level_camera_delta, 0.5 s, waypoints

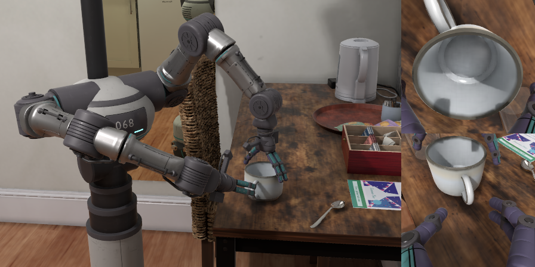R 83 534 1074, 61 48 63, 76 -12 -64, 41, tips 0 -26 96, 8 26 97, -8 26 97. L 141 539 1164, 0 100 0, -61 0 79, 83, tips 0 64 87, 8 -63 88, -8 -63 88. Camera 600, -1 35 94, 100 2 0

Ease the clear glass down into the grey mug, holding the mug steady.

R500500500500500500501t500500499i500500500m500500500 L501474506500499500500t500500500i500499499m500500499
